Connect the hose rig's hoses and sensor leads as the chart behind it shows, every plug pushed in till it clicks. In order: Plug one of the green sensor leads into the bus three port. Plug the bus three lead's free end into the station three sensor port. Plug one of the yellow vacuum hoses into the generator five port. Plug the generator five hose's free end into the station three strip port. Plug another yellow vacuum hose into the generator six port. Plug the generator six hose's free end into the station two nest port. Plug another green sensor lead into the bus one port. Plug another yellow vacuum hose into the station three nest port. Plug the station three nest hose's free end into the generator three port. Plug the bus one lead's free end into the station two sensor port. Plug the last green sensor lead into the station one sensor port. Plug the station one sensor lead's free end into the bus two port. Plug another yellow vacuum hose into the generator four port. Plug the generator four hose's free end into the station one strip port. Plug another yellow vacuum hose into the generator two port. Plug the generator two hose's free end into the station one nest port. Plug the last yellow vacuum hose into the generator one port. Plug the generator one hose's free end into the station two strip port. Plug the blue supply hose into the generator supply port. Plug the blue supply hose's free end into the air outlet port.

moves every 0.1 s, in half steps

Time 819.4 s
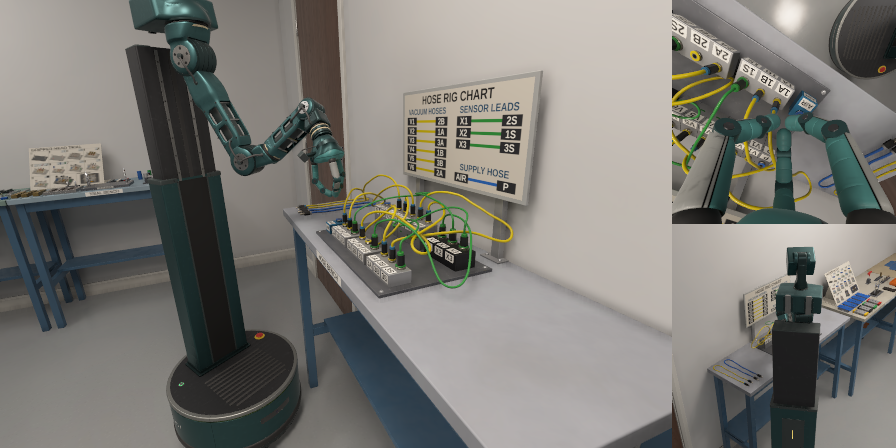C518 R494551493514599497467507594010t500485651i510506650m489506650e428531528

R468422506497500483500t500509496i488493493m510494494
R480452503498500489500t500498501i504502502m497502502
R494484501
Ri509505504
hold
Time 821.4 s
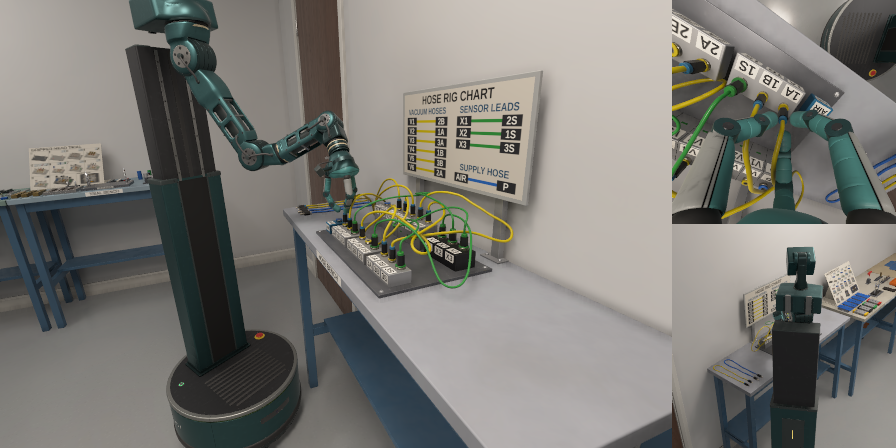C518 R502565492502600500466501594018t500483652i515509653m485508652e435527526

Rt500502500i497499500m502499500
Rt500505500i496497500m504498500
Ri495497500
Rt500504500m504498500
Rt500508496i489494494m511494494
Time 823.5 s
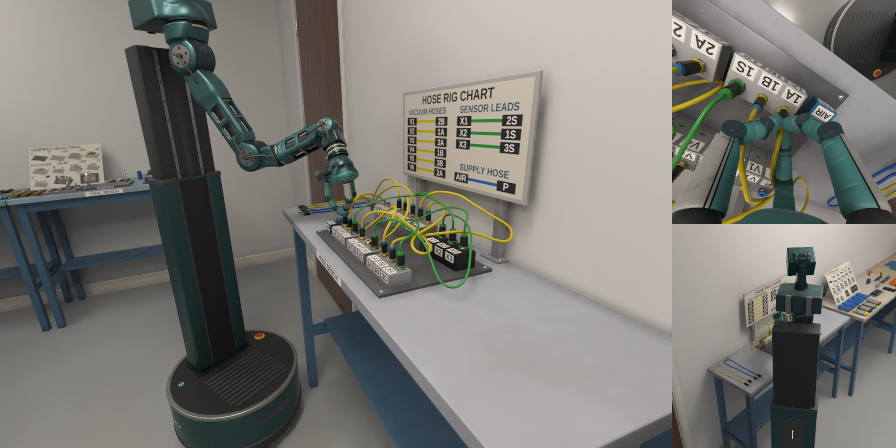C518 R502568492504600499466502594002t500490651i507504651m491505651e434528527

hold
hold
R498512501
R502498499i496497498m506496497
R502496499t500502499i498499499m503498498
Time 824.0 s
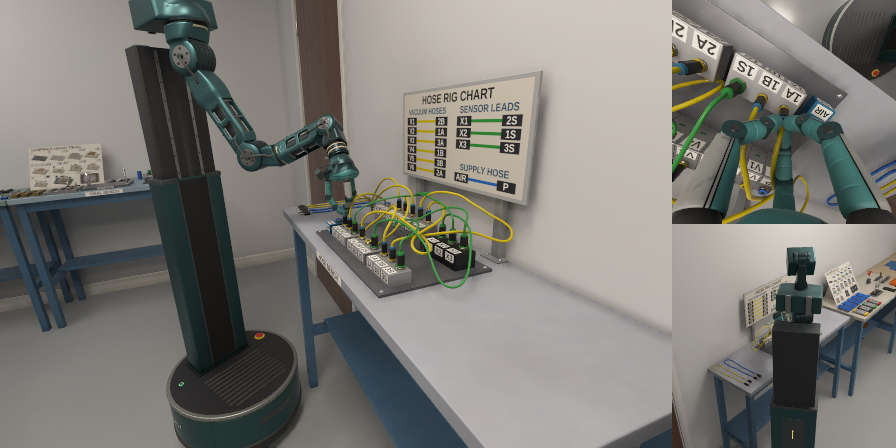C518 R502567492502600499466501594003t500489652i507504651m491505652e434528527

R500498500t500497500i504502501m498501500
R494490501t500494500i508504501m495503500
R485478502t500494501i508505502m495503501
R476462503500500496500i506503501m495503501
R474452504499500491500m498501500
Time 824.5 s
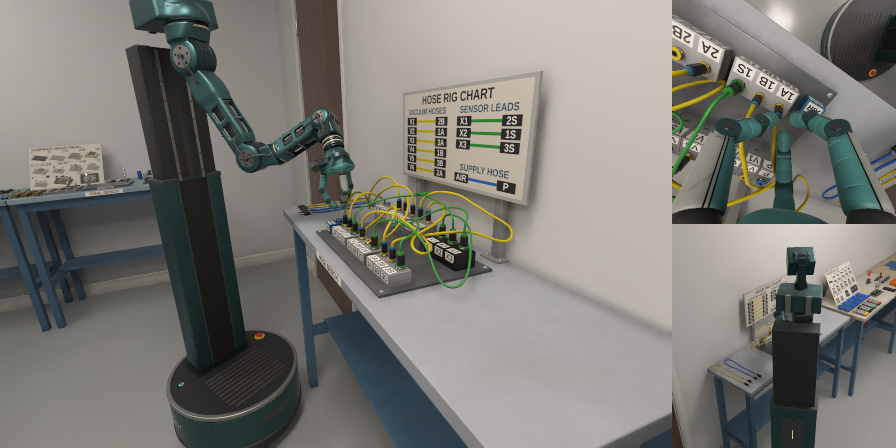C518 R499561492504600499466502594018t500483652i515509653m485509653e433529527

R471442506498500485500i501500500
R468434506496500482500
R468428506496500482500
R470432505498498485500
R482458504499498491500
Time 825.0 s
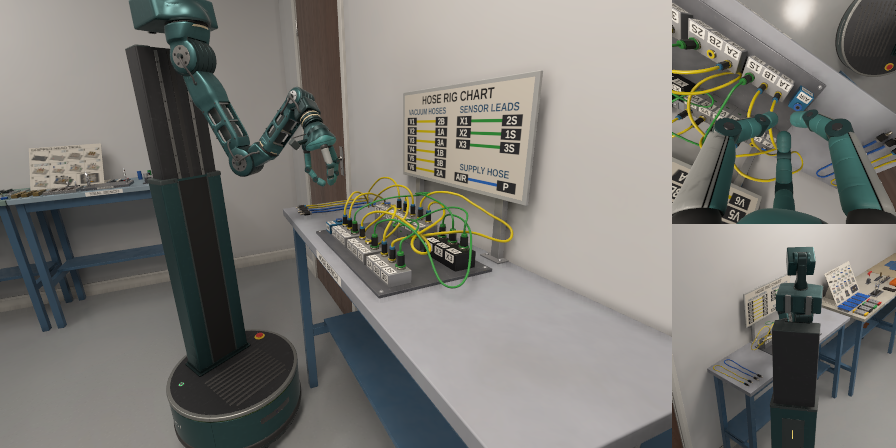C518 R491543494520598496467511594018t500483653i515509653m485509652e426532528

R494488501501500497500
hold
hold
hold
hold
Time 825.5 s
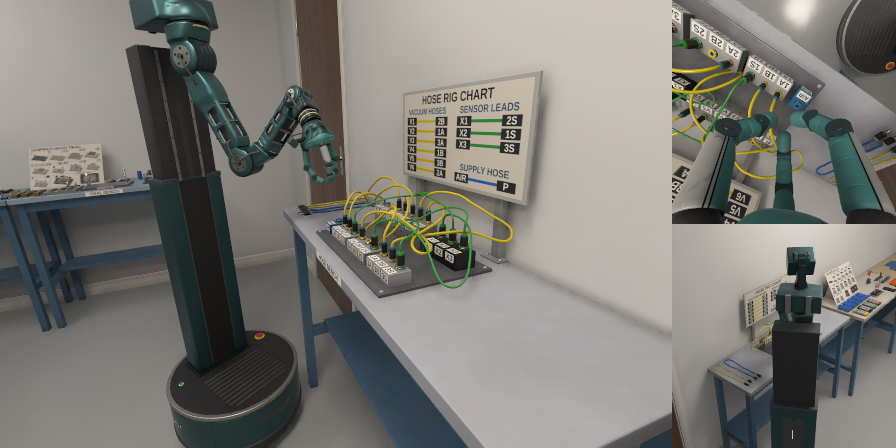C518 R491543494520598496467510594018t500483653i515509653m485509652e426532528

hold
hold
hold
hold
hold
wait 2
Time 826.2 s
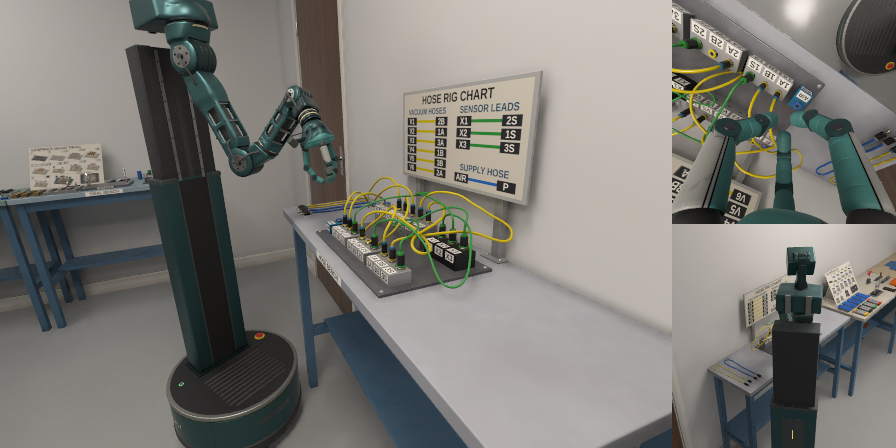C518 R491543494520598496467510594018t500483653i515509653m485509652e426532528

R500492500e500492500
R500480500e500480500
R500472500e500472500
R500476500e498476501
hold
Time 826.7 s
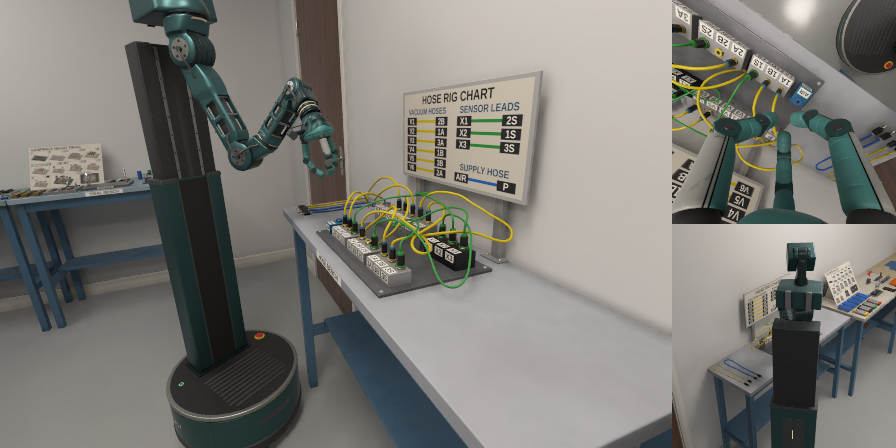C518 R491538494520598496467510594018t500483653i515509653m485509652e426527528

hold
hold
hold
R499500503
R494500528499498506500
R490500556499494510500
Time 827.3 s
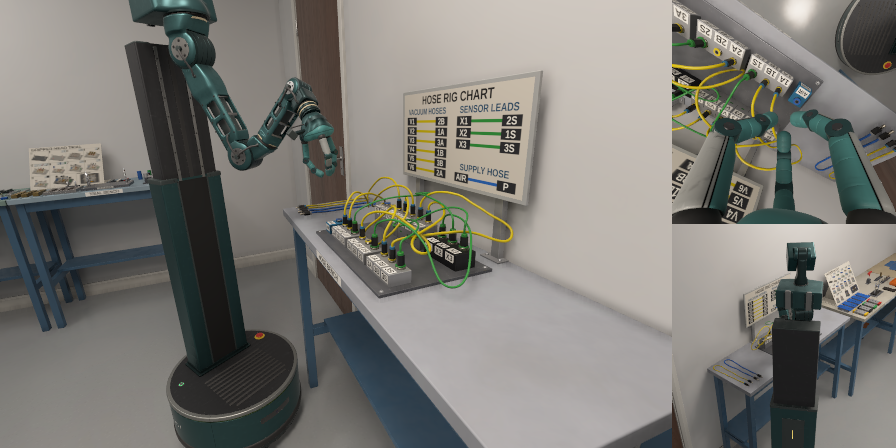C518 R491538496519598496466510594018t500483653i515509653m485509652e426527529

R488498578500490514500
R485500589496488517500
R482500596492484514500
R481500602487478510500
R479502603485474507500
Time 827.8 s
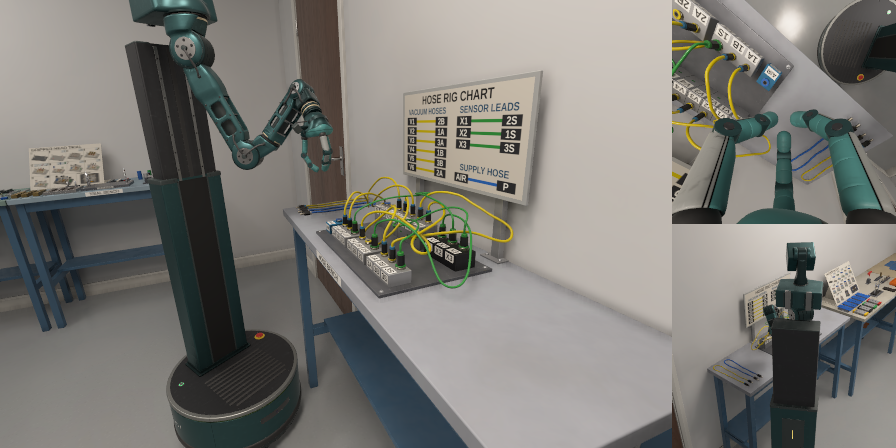C518 R486538520508599492453511588018t500483653i515509653m485509652e425528539

R479506603485472507500
R480512600485472507500
R481518599486470508500
R481524599490470511500
R483530598494470513500
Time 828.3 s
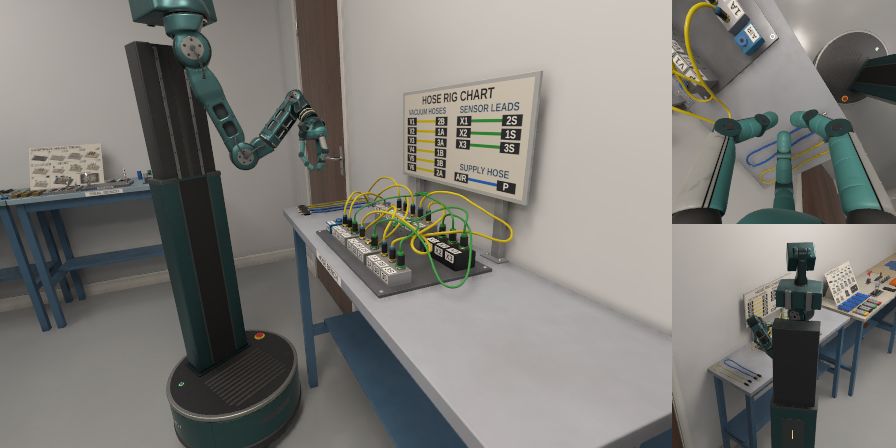C518 R481541546505598480431518570018t500483653i515509653m485509652e419529549

R483536593500470514500
R482540592502472515500
R483544591504476518500
R485546589505478520500
R485548589508482524500
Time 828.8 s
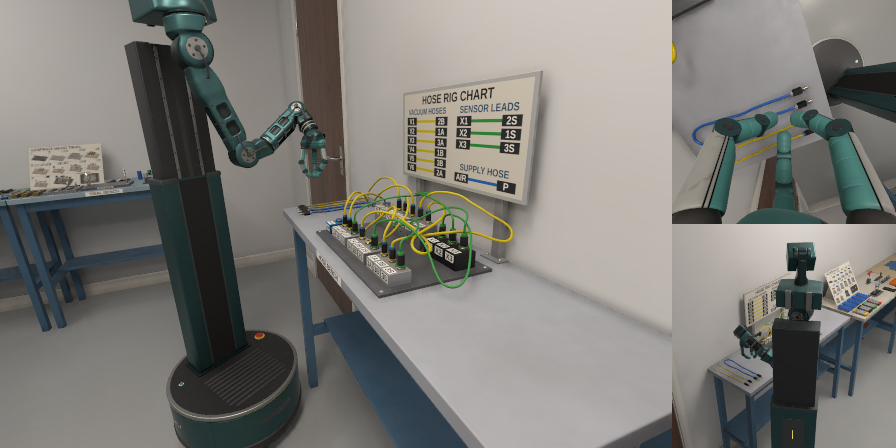C518 R476553571495598480414506551018t500483653i515509653m485509652e418528557

R486550587507486526500
R489550580505494530500
R491550569503502531500
R492546552500510531500
R496538535495516529500
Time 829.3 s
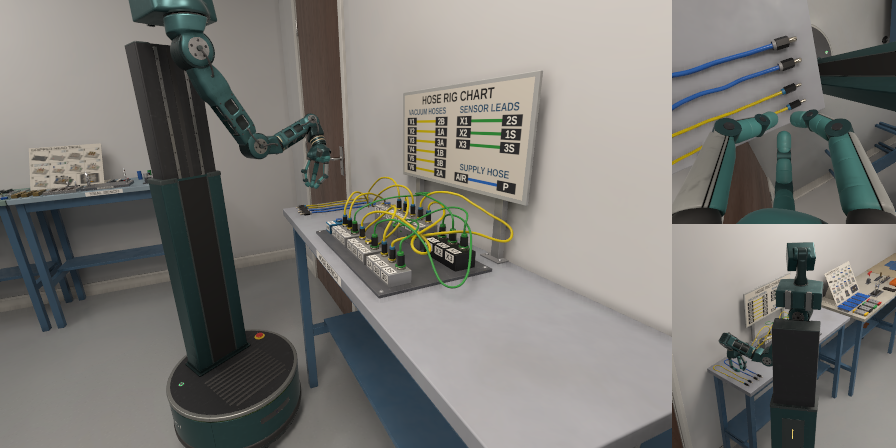C518 R472566591469593482414481548018t500483653i515509653m485509652e426522567

R500526519490518525500
R503518508486516523500
R501512502487516520500
R503510501487514517500
R503514501490510514500
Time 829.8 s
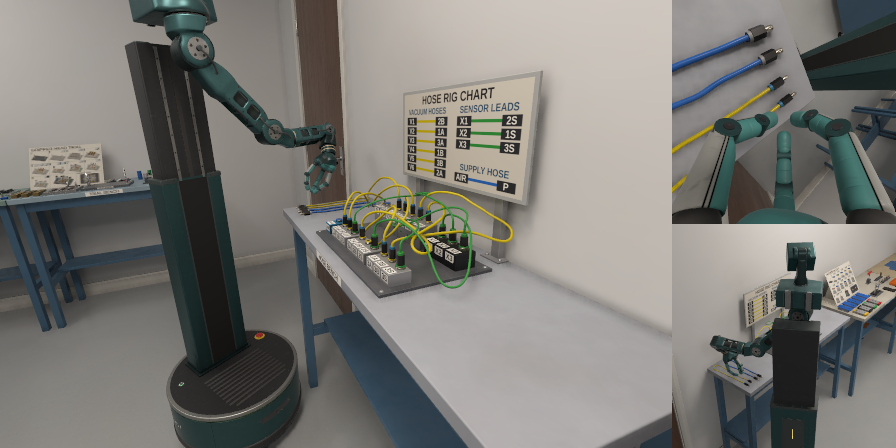C518 R472571594447582478428470563018t500483653i515509653m485509652e439510576

R500518500494506509500
R499512498498504504500
hold
R500500500
hold
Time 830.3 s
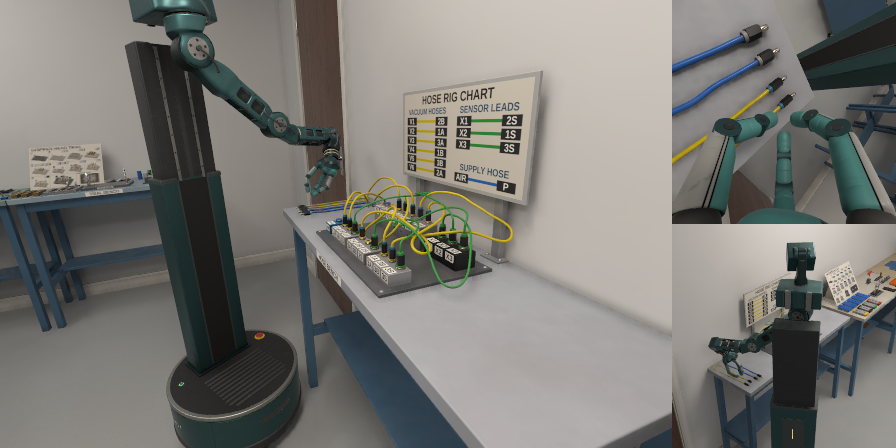C518 R472573593443579478432469566018t500483653i515509653m485509652e443506578

R497502499
R490514495
R479530492
R472540489500498500500
R472540489
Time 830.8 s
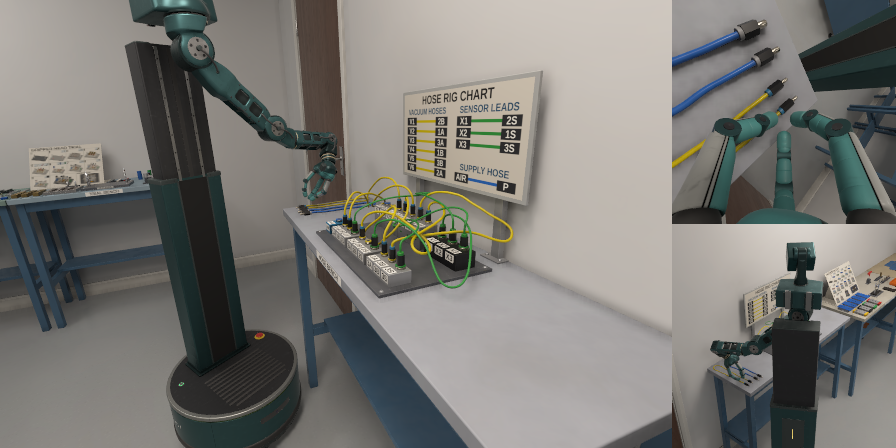C518 R468578592443579477431469566018t500483653i515509653m485509652e440509576

R478538490
R485536495
R494528499
R498522501
R498520501t500501502i495497500m502499502
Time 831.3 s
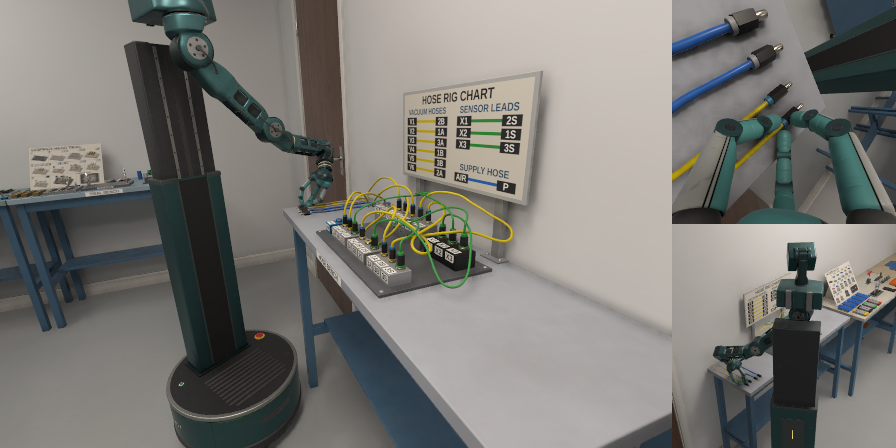C518 R465585591443579477431469566013t500488650i515509653m488507650e439510577

R497518499m500500502
R497518499500500500500t500499503i499500500m500500503
Rt500496502m501499502
Rm502499502
Rt500500501i493496497m502499499
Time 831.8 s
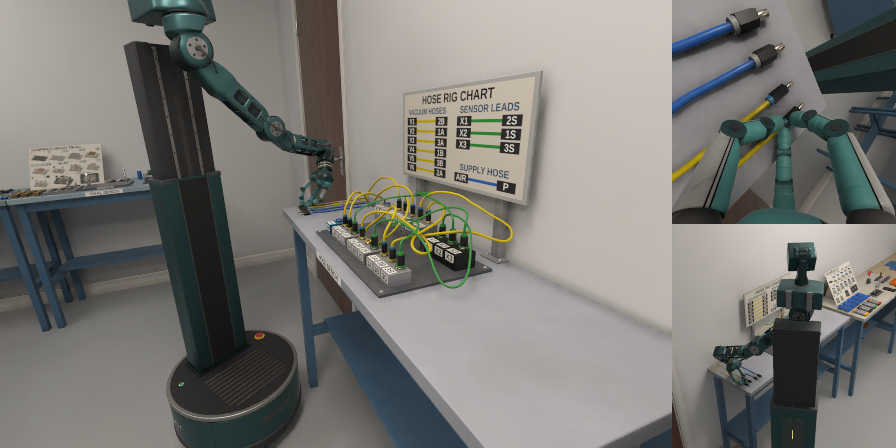C518 R465585591443579477431470566008t500490650i515508653m491505651e439509577

Rt500502500i490494496m504498498
hold
R496512500
R496504500
R496494500
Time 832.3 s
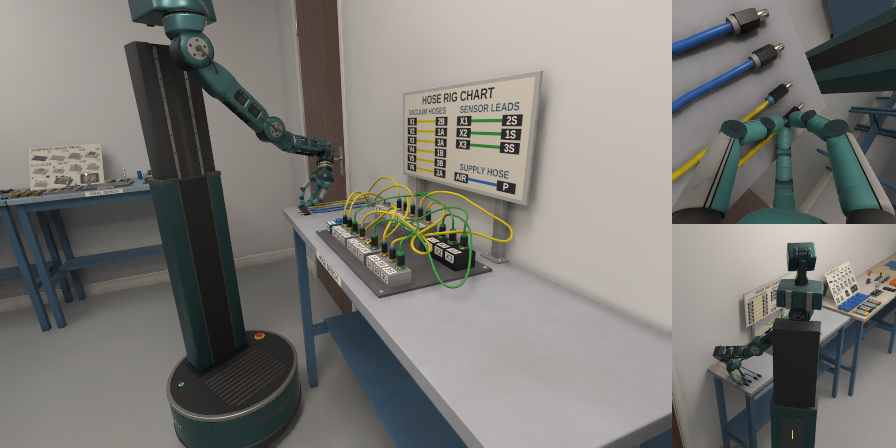C518 R465585591443579477431470566008t500490651i513508653m490506651e439510577

R497486499t500503499
R497476499i493496496m505497497
R499466498
R499460498t500504498
R500456500i498499499
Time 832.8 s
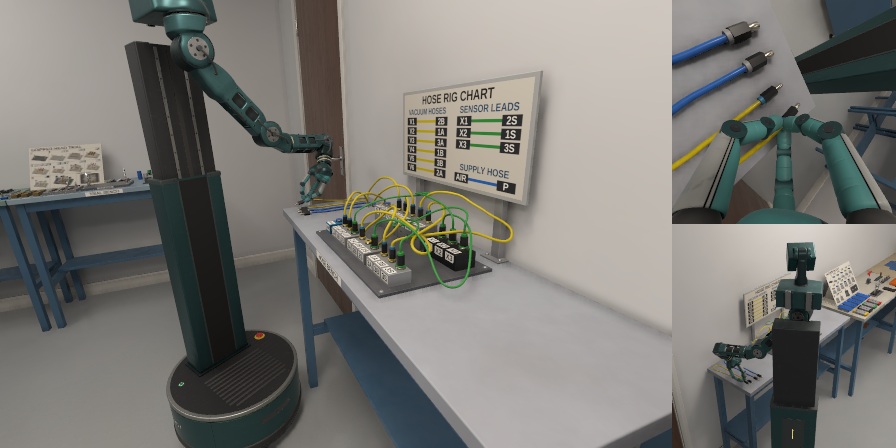C518 R465578591443579477431470566002t500490651i506503650m490506652e436514574

R500464500
R500482500
hold
hold
R506492499504496495500
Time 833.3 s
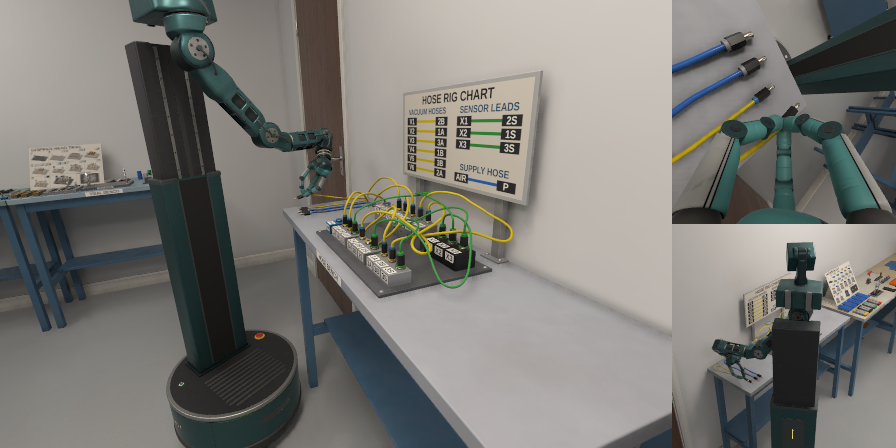C518 R465573591443579477431470566002t500490651i506503650m490506652e435514574

R512486497509490487500
R518478496511488484500
R526472496512486481500
R537458496514482477500
R548448494512482474500
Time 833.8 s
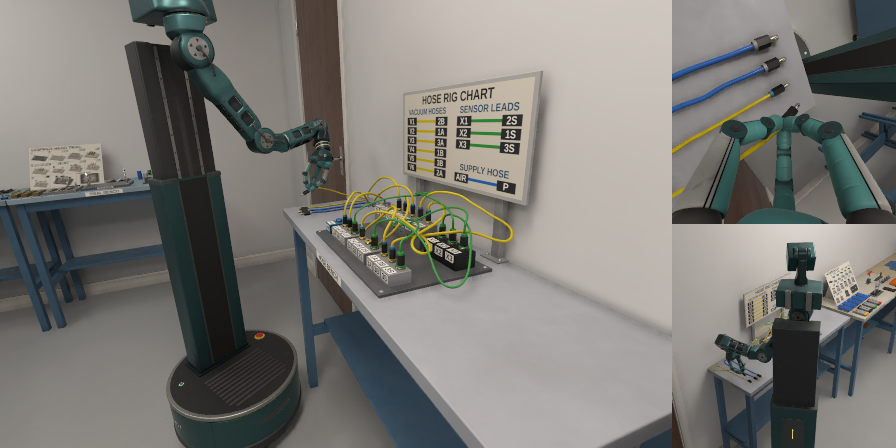C518 R471566590459589480419475554002t500490651i506503650m490506652e430519569

R559442492509486473500
R563438491506492472500
R568432493504500476500
R570428492504508481500
R574428489506512482500
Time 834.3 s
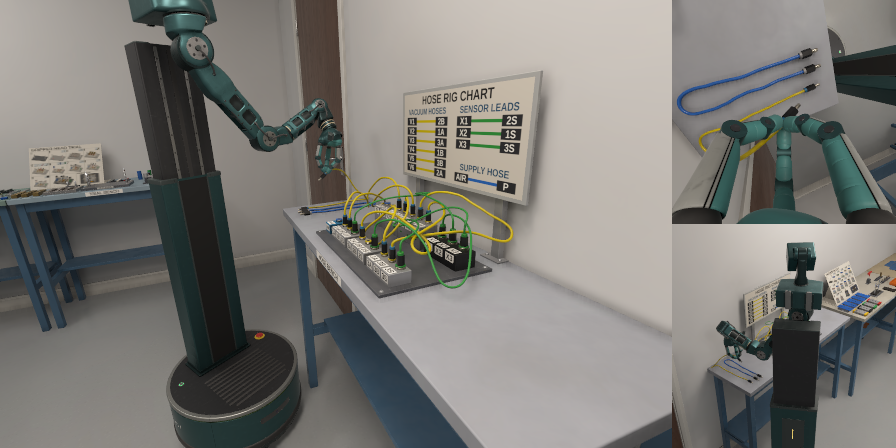C518 R487551588480597483413490548002t500490651i506503650m490506651e435516569

R573430485507514484500
R574438471509516487500
R569446452510518489500
R559462435510516486500
R547476424512512481500
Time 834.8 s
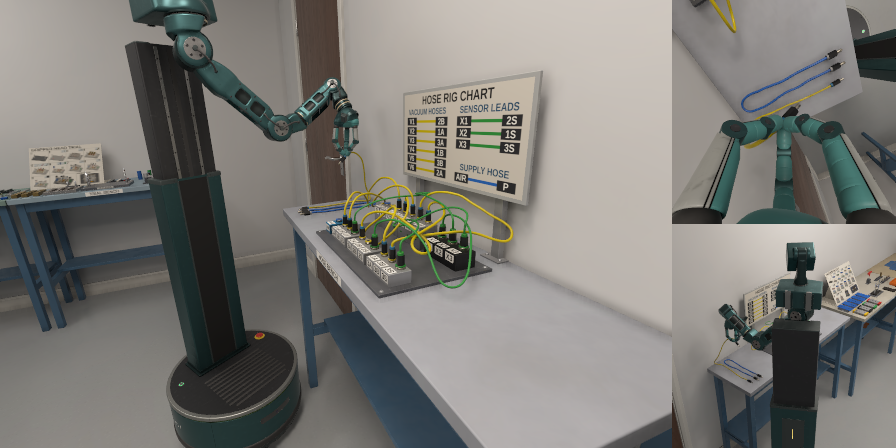C518 R508534579492600494421497561002t500490651i506503650m490506651e447509566

R536490418513506475500
R529496418513502468500
R525498419512502467500
R526498420512502467500
R527500419512500467500
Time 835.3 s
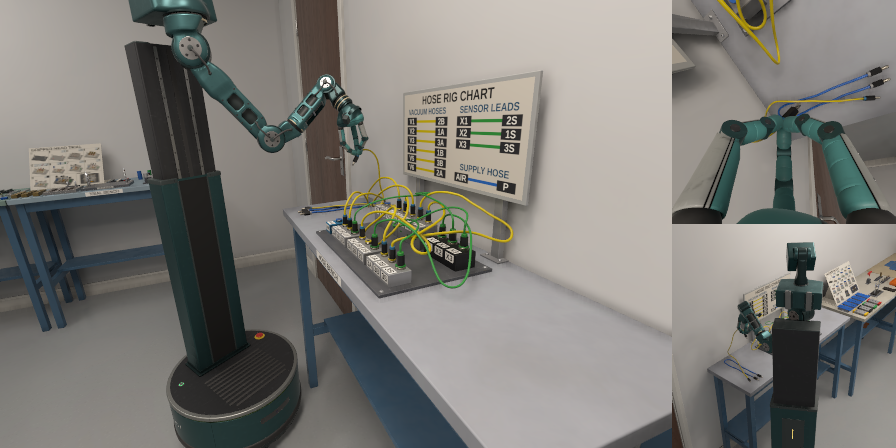C518 R517532557519598506424511564002t500490651i506503650m490506651e442518551

R529500414512500467500
R529498411512502467500
R530498408512502467500
R532500407512502467500
R532500407511502469500
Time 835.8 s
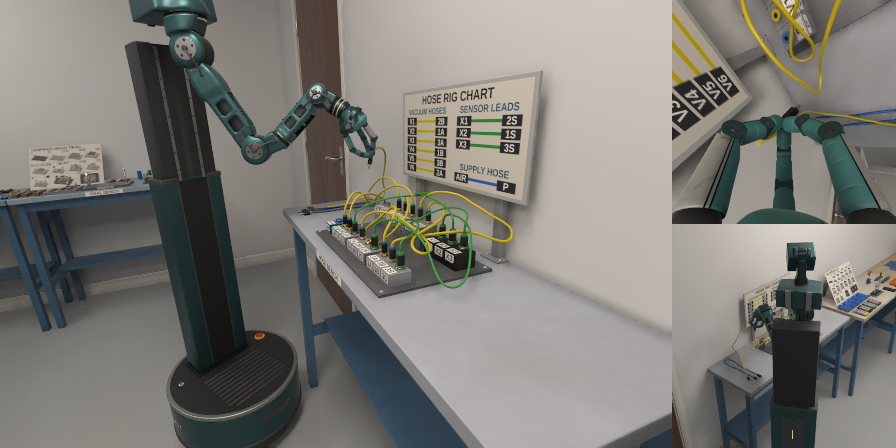C518 R526532534548586516430526567002t500490651i506503650m490506651e433524537

R530500413509500473500
R529500418508500479500
R527500426505502485500
R527498434
R522498444
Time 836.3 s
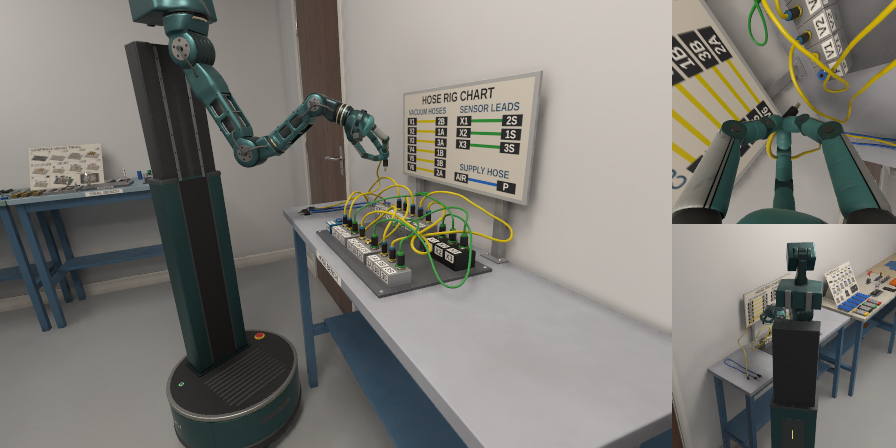C518 R534531513561576521435532569002t500490651i506503650m490506651e432524528

R516498454
R509498476
hold
R500500500
hold
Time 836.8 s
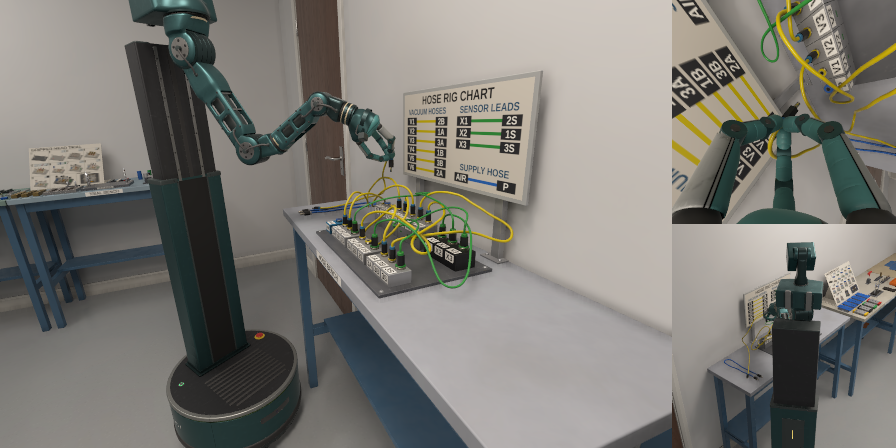C518 R537531507561576521436533569002t500490651i506503650m490506651e434522525

hold
hold
hold
hold
hold
